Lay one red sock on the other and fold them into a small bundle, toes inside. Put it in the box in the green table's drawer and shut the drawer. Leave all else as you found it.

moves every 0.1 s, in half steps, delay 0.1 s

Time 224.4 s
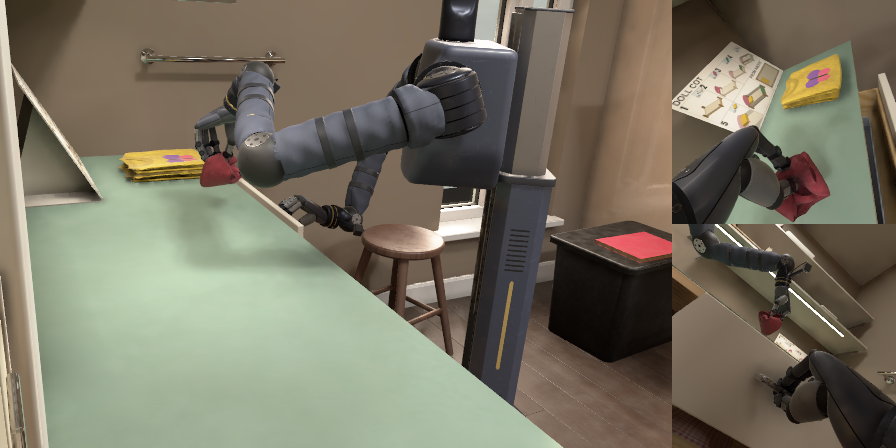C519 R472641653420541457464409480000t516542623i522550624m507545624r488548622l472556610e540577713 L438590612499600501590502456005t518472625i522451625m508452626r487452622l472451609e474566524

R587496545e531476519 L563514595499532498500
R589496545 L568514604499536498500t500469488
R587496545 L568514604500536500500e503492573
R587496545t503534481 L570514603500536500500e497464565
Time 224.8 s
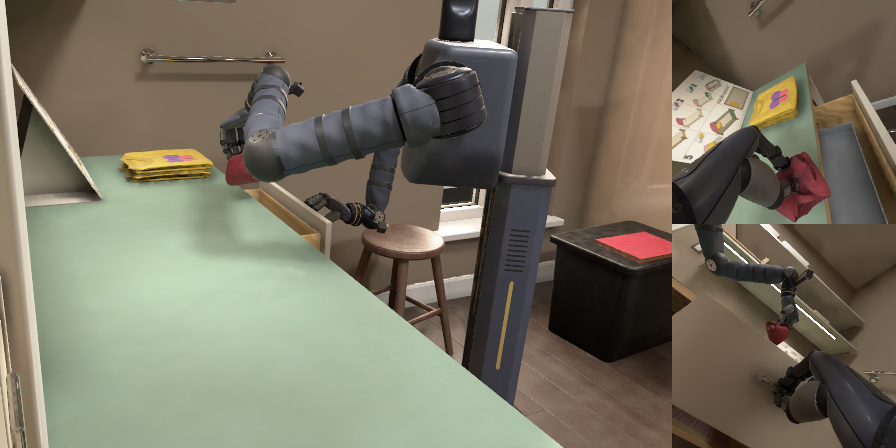C519 R491641663420541457464409480000t516542623i522550624m507545624r488548622l472556610e549572717 L453594635500600500575500434005t519472625i522451625m508453626r487453622l472451609e475567541

R588496544 L561512590500532500500e492444556
R589496545 L545510567500524500500e493448542
R587496545l501495499 L529506541502514499500e496464527
R584496542 L514500517e499484511
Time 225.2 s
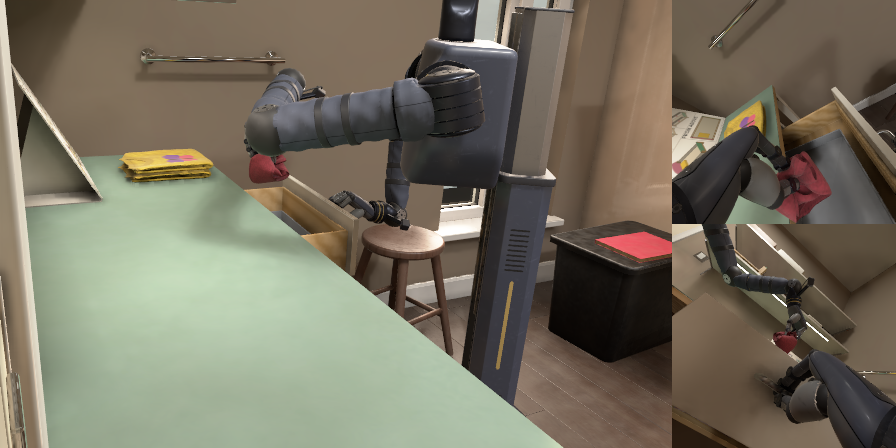C519 R507641671420541457464409480000t516542623i522549624m507545624r488548622l472556610e554569719 L463596650500600500562500421005t519472625i522451625m508453626r487453622l472451609e473557551

R575496537
R561496530
R542496520l502495498
R525496511
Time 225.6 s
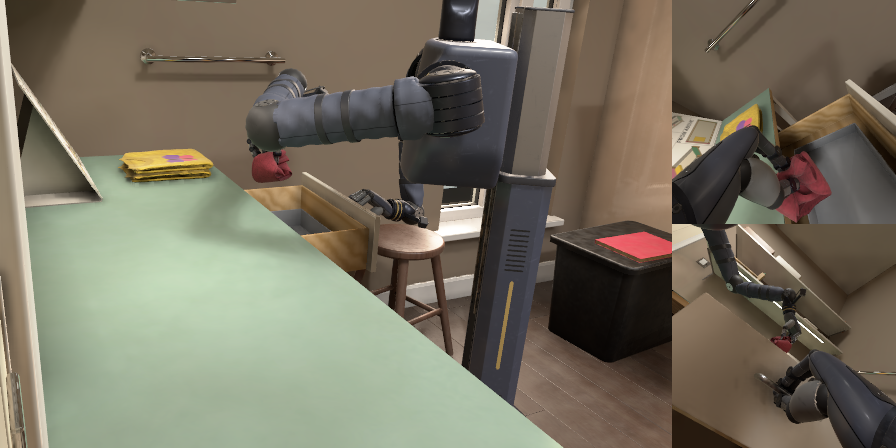C519 R518641677420541457464409480000t516542623i522549624m507545623r488548622l472556610e557568719 L463596651500600500561500421005t519472625i522451625m508453626r487453622l472451609e473557551

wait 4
Rt503533481
hold
hold
L517510499e497490500
L537526498e497490500
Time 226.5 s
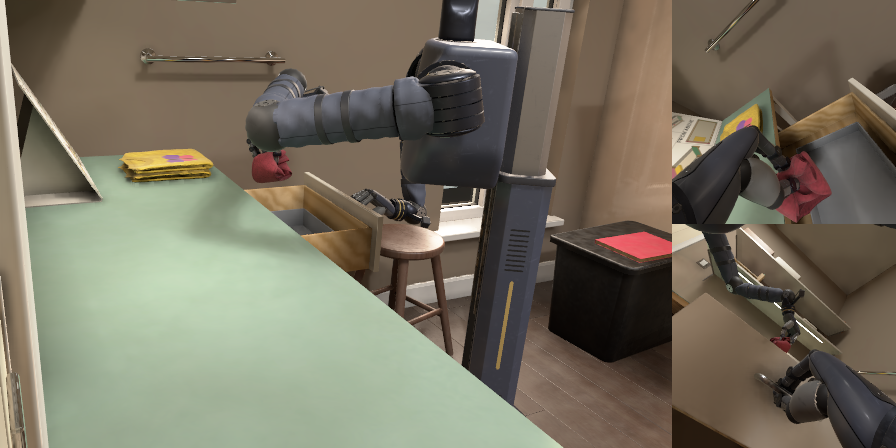C519 R518641677420541457464409480000t516542623i522549624m507545623r488548622l473556610e557568719 L464597651501600500562500421005t519472625i522451625m508453626r487453622l472451609e473556550

L557544497e503512500
L571564495e513544503
L570584497e519564505
Rl501496499 L557598497e529582504
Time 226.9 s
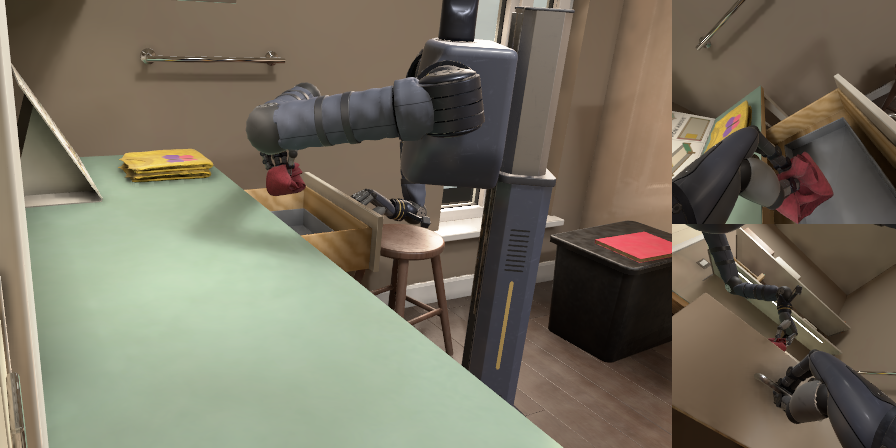C519 R518641677420541457464409480000t516542623i522549624m507545623r488548622l473556610e557568719 L476608650500600500561500421005t519472625i522451625m508453626r487453622l472451609e475563551

Rt503533482 L534608498e544604497
L517612499e556612492
Rl501495498 L504606499e549586493
L502592499e543564496
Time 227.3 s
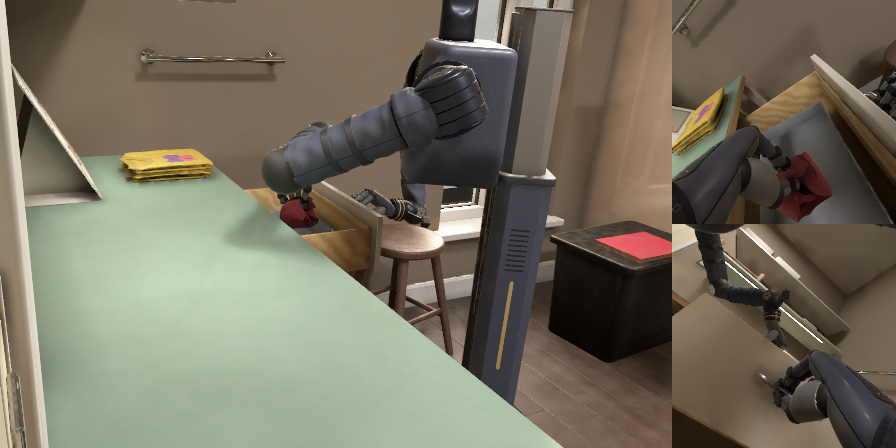C519 R518641677420541457464409480000t516542623i522549624m507545623r488548622l473556610e557568719 L482631650501600500561500421005t519472625i522451625m508453626r487453622l472451609e485584550

L502570499e539550497
L502552499e529536497
L502540499
Rt501526488i498486493m498495497r501495497l501497499 L502534499t499470489i497516492m497508495
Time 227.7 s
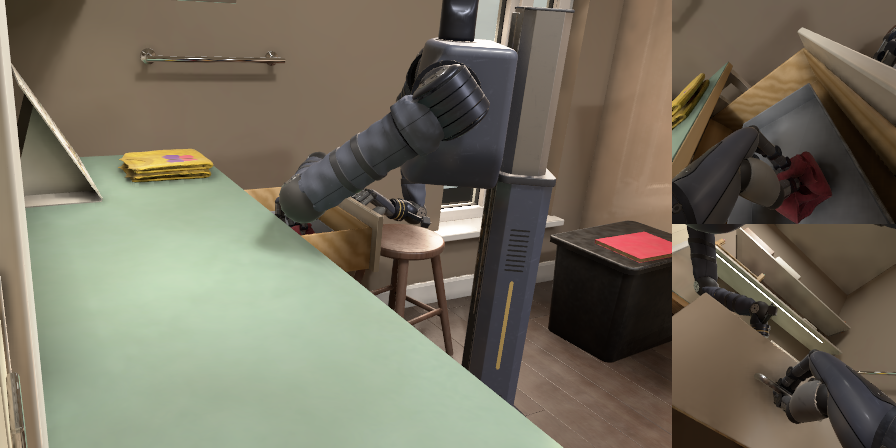C519 R518641677420541457464409480000t516542623i522549624m507545623r488548622l472556609e557568719 L482646650501600500561500421005t519472625i522451625m508453626r487453622l472451609e491592549

Rt500509497i499495498m499498499r500498499l500499500 L503518500t498479493i498507497m497500498r500493501l499494501
Rt500499500i501500500m500501500r500501500l500501500 L500504500t497496498i499488501m498484501r499484501l498484501
Rt501498500i503502500m502502500r500502500l500502500 Lt496509500i500477500m500475500r499477501l499478501
Rt500498500i501503500m501503500r500503500l500503500 Lt497513501i500479500m500479500r500480499l501479499
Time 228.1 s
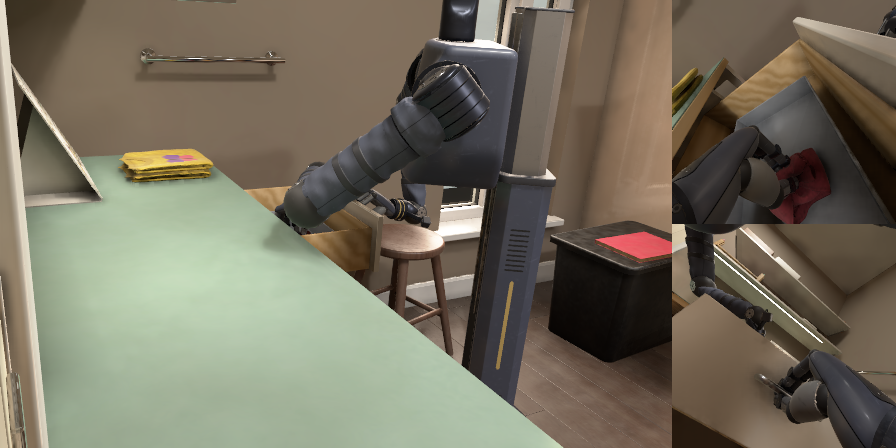C519 R518640677420541457464409480000t516540624i521551625m506546624r488550623l472557610e557568719 L482649650500600500561500421011t517469623i521444626m504443626r486442623l470440610e492593549

R508498504500502500500t500497500i501504500m501504500r500504500l500504500 Lt498514501i500482499m500485499r501488499
Rt499489500i501515500m501515500r499516499l500511500 Lt499506500i500493499m500494499r501494499l502493499
R504500502t499484500i501515500m500519500r501521498 Lt500501500m500498500
Rt499488500i500513500m498518499r501515499l501508500 Li500501500
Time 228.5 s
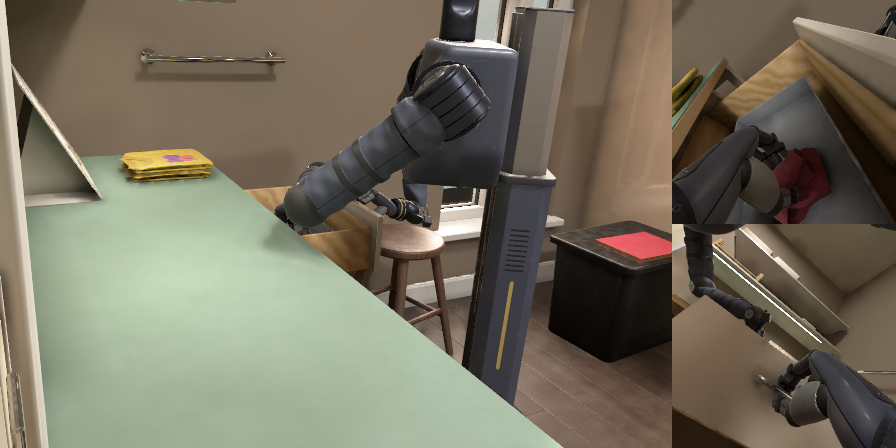C519 R519640677419541457464409481012t516532624i523561625m508558624r487561622l472565610e557568720 L482649650500600500561500421044t515483624i521424625m504425625r487425622l472423609e492593549

Ri498506500m497510500l500506499 L500500500
Rm497503501r499500500
Rr499499500
Ri500500501l500501500 L500496500
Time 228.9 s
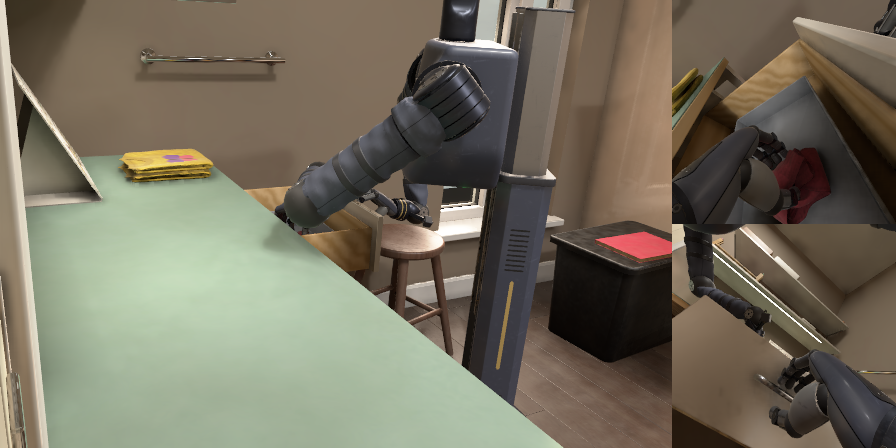C519 R519640678419541457464409481032t515523624i521570625m505571625r488572621l472573609e557568719 L482649650500600500561500421042t515482625i521424625m504425625r487425622l473422609e492593549

L500478500
L500456500
L500434500
L500418500e474468503
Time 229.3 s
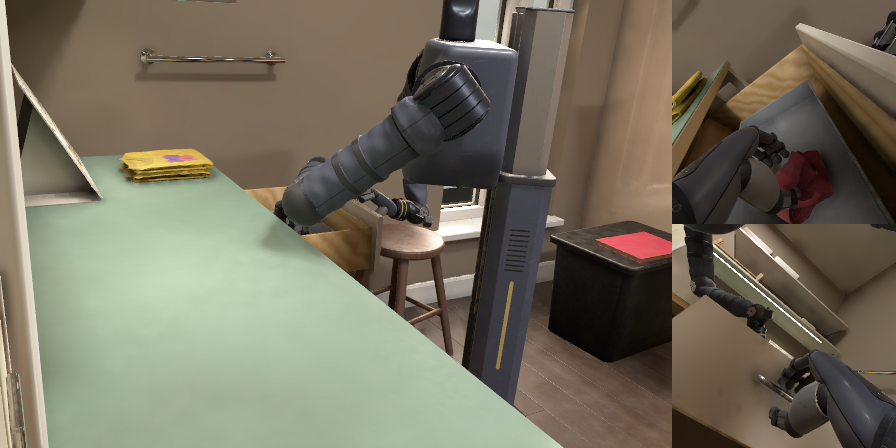C519 R519640678419541457464409481032t515523624i521570626m504570625r487571621l473573609e557568719 L482643650500600500561500421042t515482625i521425625m504425625r487425622l473422609e490591549

L500400500e470460504
L502388499e465450508
L506382492e455428506
L514382483e446404501
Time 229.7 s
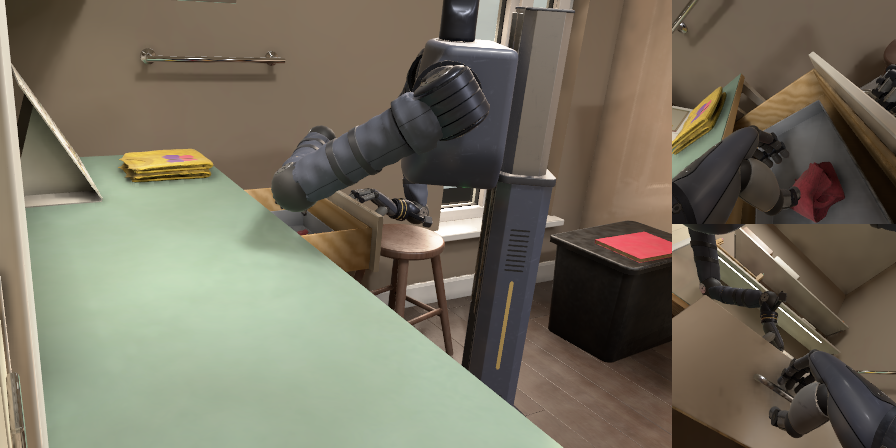C519 R519640678419541457464409481032t515523624i521570626m504570625r487571621l473573609e557568720 L482621649500600501561500421042t515482625i521425625m504425625r487425622l473422609e482579550

L524390467e449400488
L532402458e456396485
L529426460e468410483
L523450471e481442487
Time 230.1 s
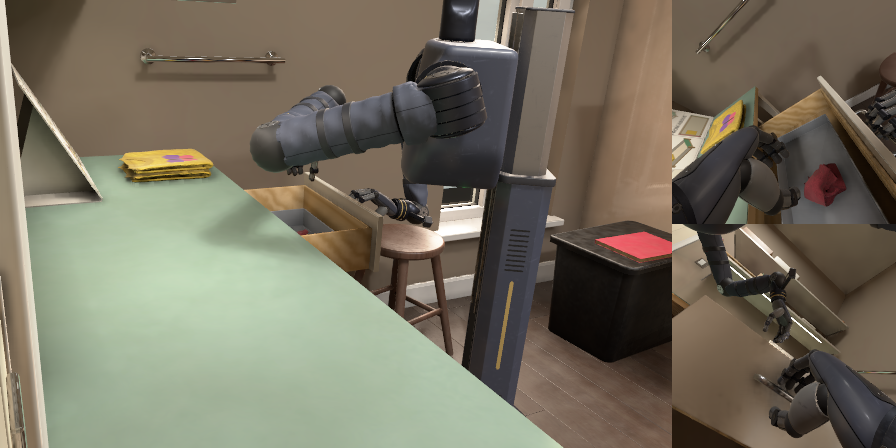C519 R519640678419541457464409481032t515523624i521570626m504570625r487571621l473573609e557568719 L488599643500600501561501421042t515482625i521425625m504425625r487425622l473422609e473559547

L511476485
hold
hold
L500500500
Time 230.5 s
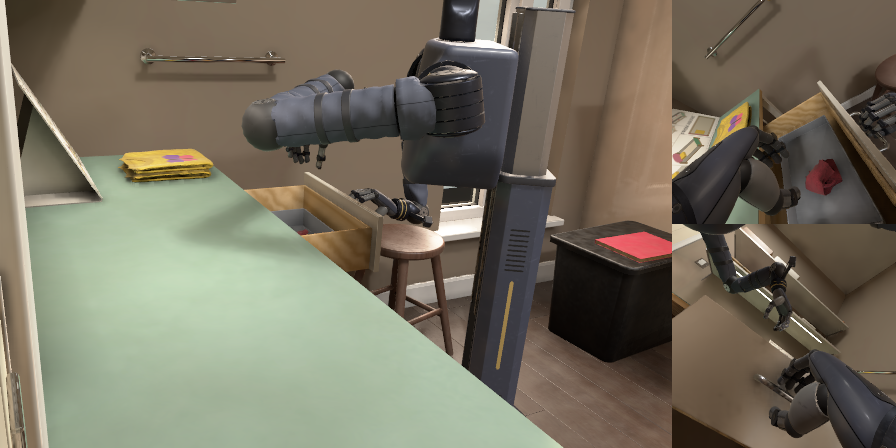C519 R519640678419541457464409481032t515523624i521570626m504570625r487571621l473573609e557568719 L490594640500600500561500421042t515482625i521425625m504425625r487425622l473422609e472556546

hold
R491500495
R477500488
R457500476
R434500464i500502500
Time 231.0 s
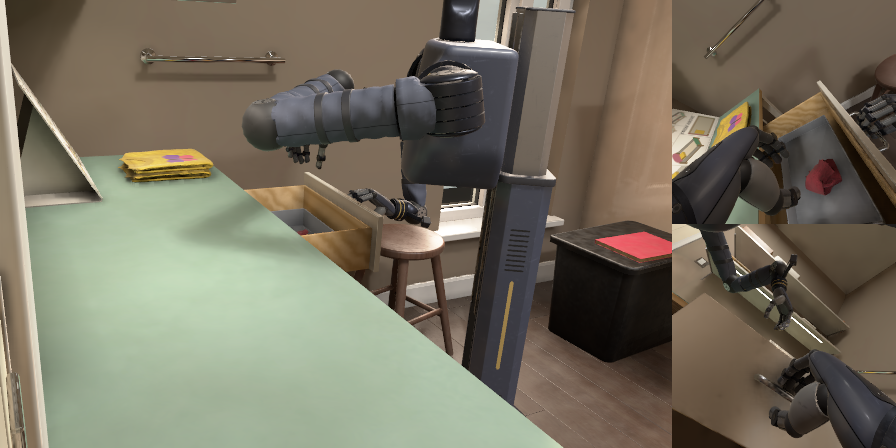C519 R517640676419541457464409481031t515523624i521567625m504570625r487571621l473573609e557568720 L490594640500600500561500421042t515482625i521425625m504425625r487425622l473422609e472556546

R411502452i500504500
R401502447i500505501
R400502445i500506501m499502501 L496500498
R400500445i500506501m499503501
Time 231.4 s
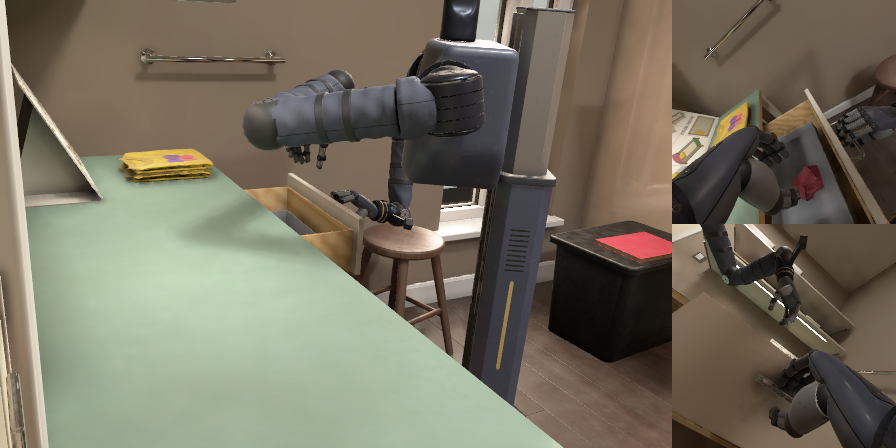C519 R500640667419541457464409481030t515523624i521567624m504569624r487571621l473573609e552570718 L490594640500600500561500421042t515482625i521425625m504425625r487425622l473422609e472556546

R401500447i500507501
R401500447i500507502m500503502
R400500448i500507502m500503502e451524478
R400500448i501508502m500503502
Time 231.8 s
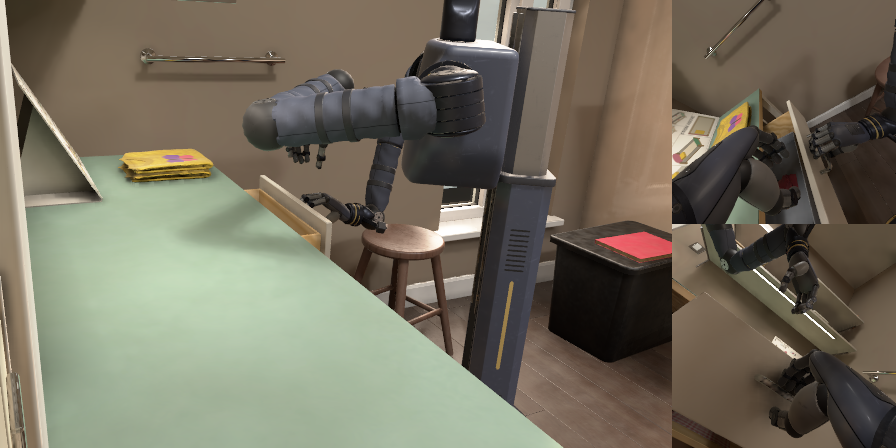C519 R481640657419541457464409481031t515523624i521568625m504570625r487571621l473573609e544575715 L490594640500600500561500421042t515482625i521425625m504425625r487425622l473422609e472556546

R404498450
R416498455m500503501
R433498462i500508501
R449498472i500509501
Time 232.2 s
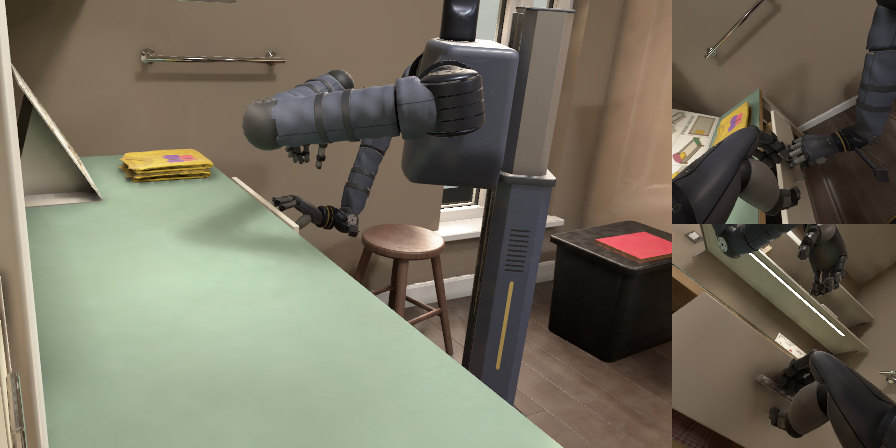C519 R464640648419541457464409481031t515523624i521568625m504570625r487571621l473573609e536579710 L490594640500600500561500421042t515482625i521425625m504425625r487425622l473422609e472556546

R461498478m500503501
R466498481i500509502
R473498486i500510502
hold
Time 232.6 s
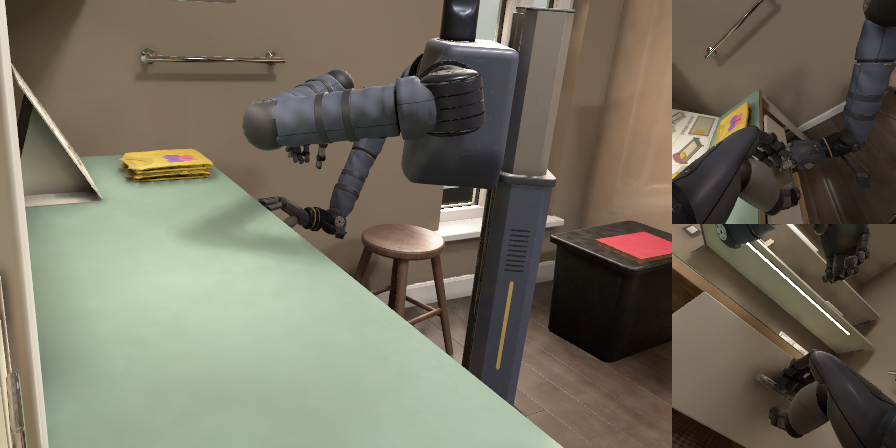C519 R457640645419541457464409481032t515523624i521569625m504570626r487571621l473573609e533581708 L490594640500600500561500421042t515482625i521425625m504425625r487425622l473422609e472556546

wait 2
Ri500510501
hold
Ri500511501
R491498495
Rm500502500
R488496495
R486496493
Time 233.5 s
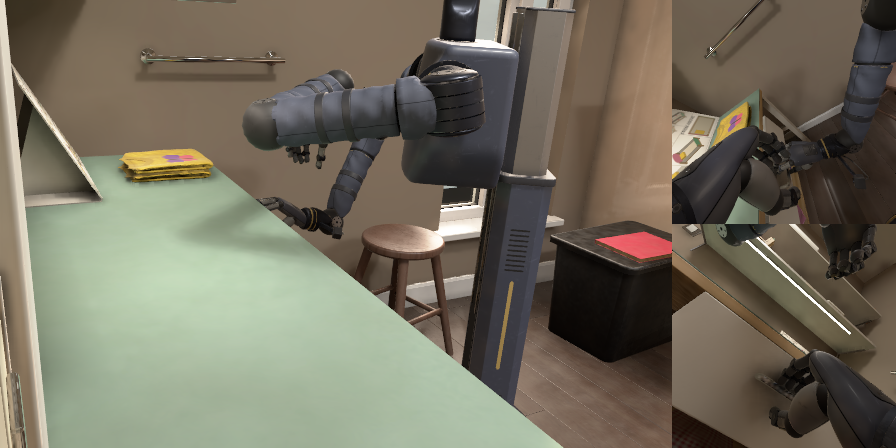C519 R457641644419541457464409481033t515523624i521570625m504571626r487571621l473573609e533581708 L490594640500600500561500421042t515482625i521425625m504425625r487425622l473422609e472556546

hold
R488498495
R486498493i501512501
hold
R485498492
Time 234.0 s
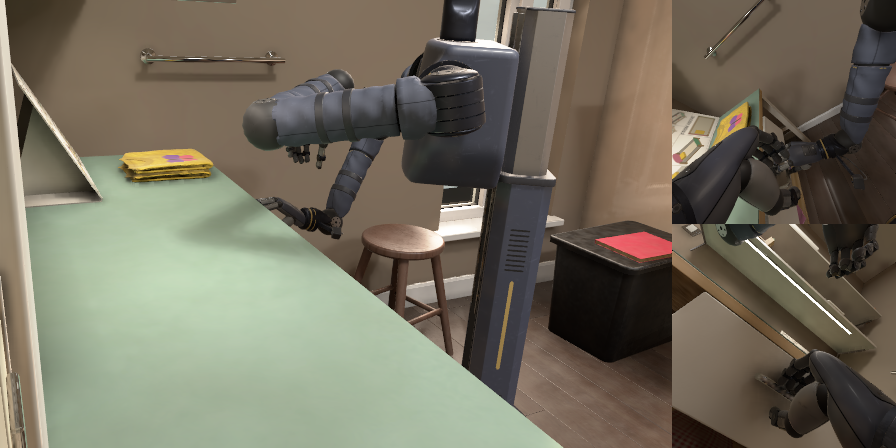C519 R456640644419541457464409481032t515523624i521569625m504570625r487571621l473573609e532581707 L490594640500600500561500421042t515482625i521425625m504425625r487425622l473422609e472556546

R484498493
R482498491i500513502
R481498490i500514502m499502501
hold
R478500489
Ri501516502
L497502497500500500500
Rm500504502 L496502498
Ri501517502
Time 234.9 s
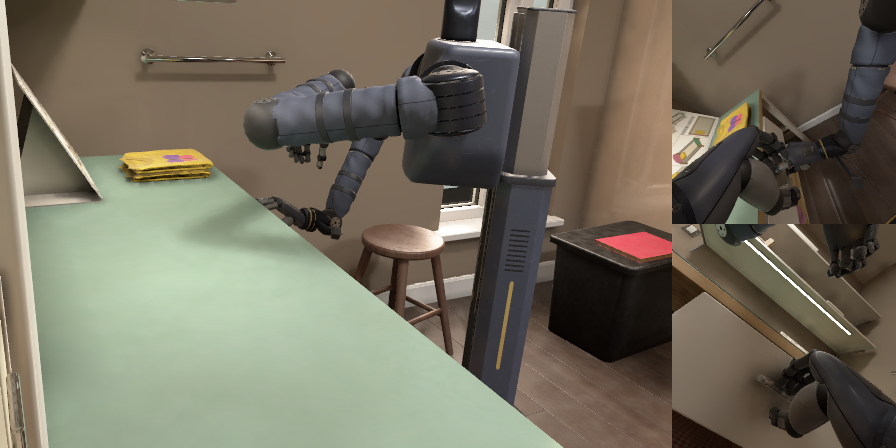C519 R456640644419540457465408481031t515523624i521568624m504569625r487571621l473573609e532582707 L490594640500600500561500421042t515482625i521425625m504425625r487425622l473422609e472556546

Ri501518502
R491496495
R505492503i501519502
R532486517i501518502
R562480531m500501500
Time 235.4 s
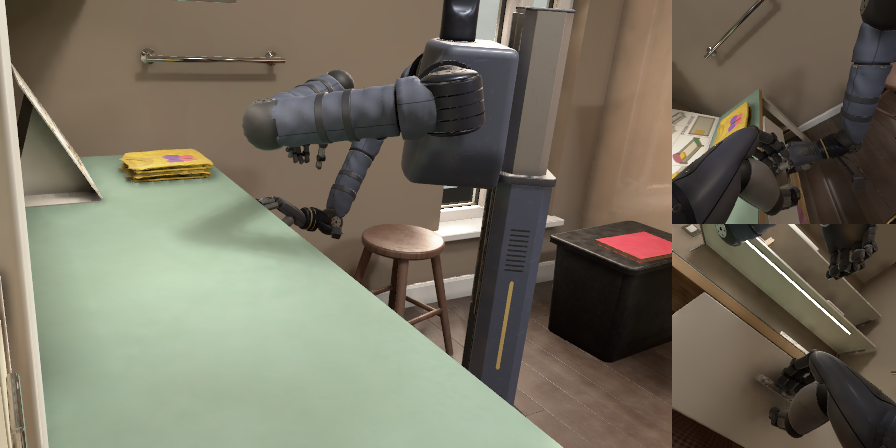C519 R457639645419541457464409481037t515523624i522578626m504573626r487571621l473573609e534580709 L489594640500600500562500421042t515482625i521425625m504425625r487425622l473422609e472556546

R583480543i499496500m500498499
R586478548i499486499 L503500500
R573484541i499486498m500498499 L501500502
R551488528
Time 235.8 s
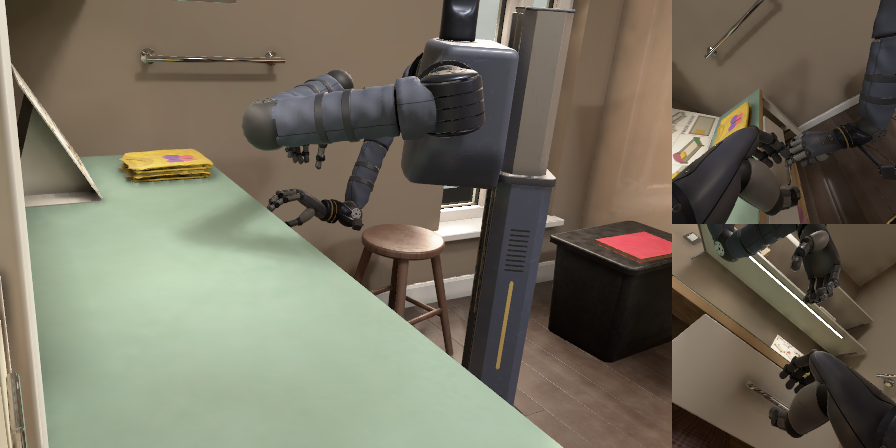C519 R474635654419541458464409481036t515523624i521576626m504571626r487571621l473573609e544572716 L490594640500600500561500421042t515482625i521425625m504425625r487425622l473422609e472556546

R527494514i500497500
hold
Ri500499500 L499500498
R499500498
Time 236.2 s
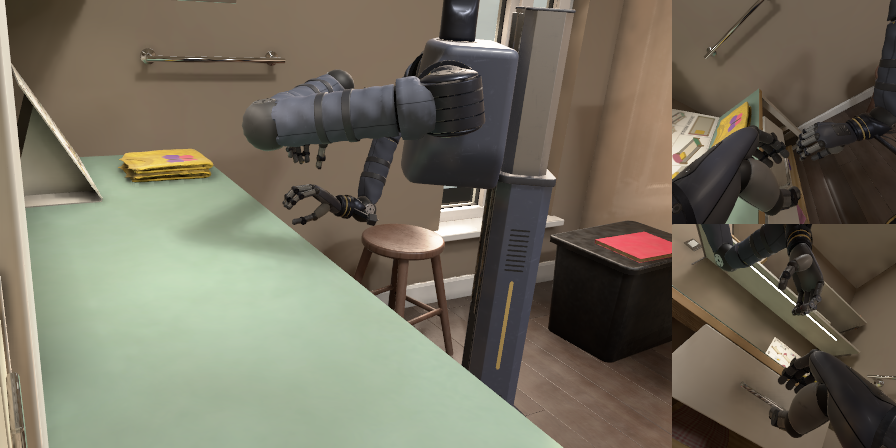C519 R479634656419541457464409481033t515523624i521571626m504571625r487571621l473573609e546570718 L490594640500600500561500421042t515482625i521425625m504425625r487425622l473422609e472556546

hold
hold
hold
hold
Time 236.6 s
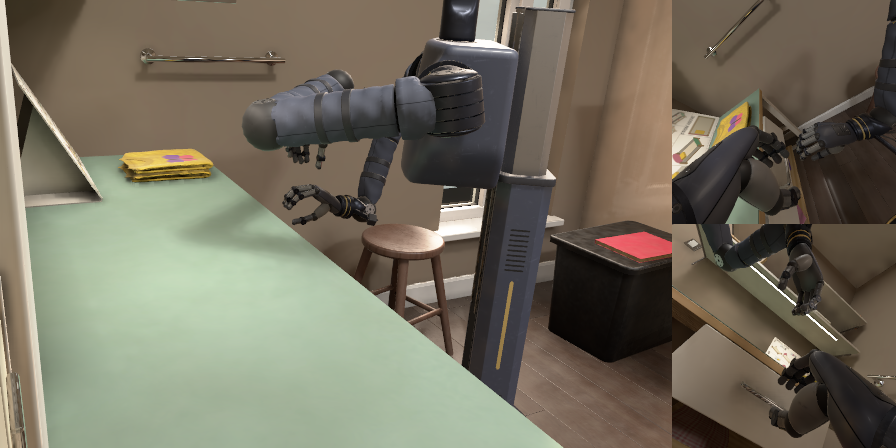C519 R479634656419541457464409481033t515523624i521570625m504571625r487571621l473573609e546570718 L490594640500600500561500421042t515482625i521425625m504425625r487425622l473422609e472556546

hold
hold
hold
hold
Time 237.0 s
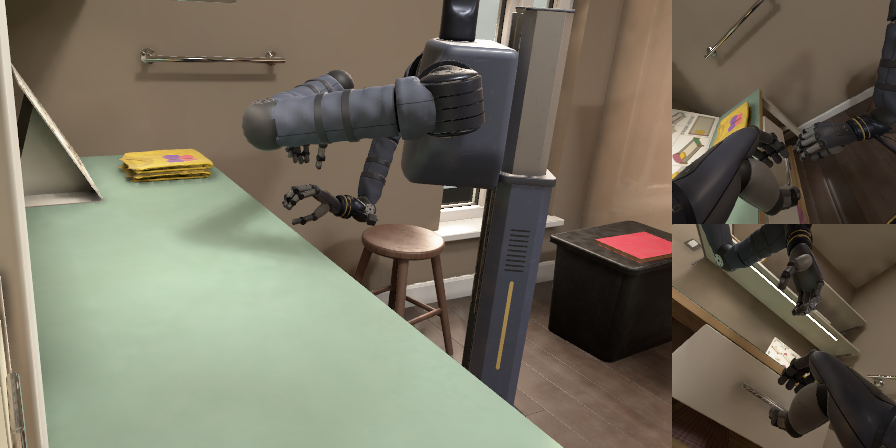C519 R479634656419541457464409481033t515523624i521570625m504571625r487571621l473573609e546570718 L490594640500600500561500421042t515482625i521425625m504425625r487425622l473422609e472556546

done
